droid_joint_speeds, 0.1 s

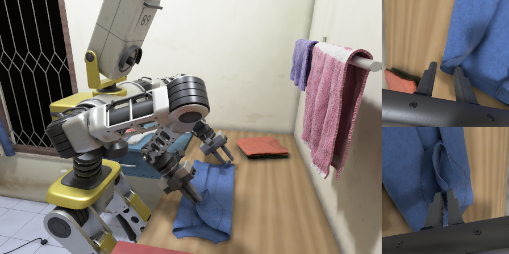R joints 112 0 -132 139 -134 79 60, 328 -54 56, 64 1 -77, 77 0 64, 9. L joints 89 73 -120 136 -157 60 -3, 406 263 38, 64 0 -76, -76 0 -64, 30. Torso joints 326. Base. Camera 441 -735 563, -18 92 -36, 98 19 1

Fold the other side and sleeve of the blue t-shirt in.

[0.13, 0.16, 0.15, 0.04, 0.30, -0.23, -0.25, 0.70, 0.10, 0.05, 0.04, 0.14, 0.21, 0.16, -0.13, 0.70, 0.000, 0.000, 0.000, 0.00]
